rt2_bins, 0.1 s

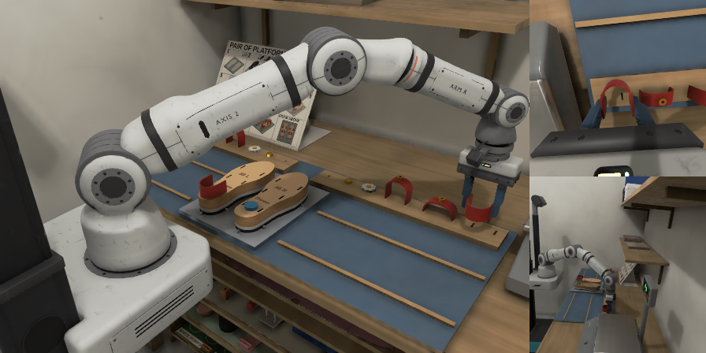R 623 -454 841, -1 0 -100, 4 100 0, 50. Base. Camera -320 -633 1390, 68 56 -48, 62 -78 -3

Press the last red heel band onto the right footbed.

0 119 143 132 128 128 128 161 128 128 128
